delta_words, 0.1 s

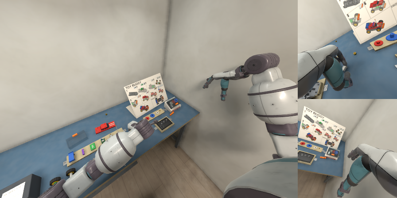R 423 376 529, 0 100 0, -33 0 94, 119, tips 21 -14 152, 30 130 154, 6 130 155. L -98 671 402, -2 100 2, 73 3 -69, 14, tips 24 -34 134, 26 -82 135, 9 -54 93. Base. Camera 709, 0 64 77, 100 0 0

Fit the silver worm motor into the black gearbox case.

R right 0 L left 3 down 1 away 3 ccw 5 close 1t500500500i500500500m500500500 B500500500
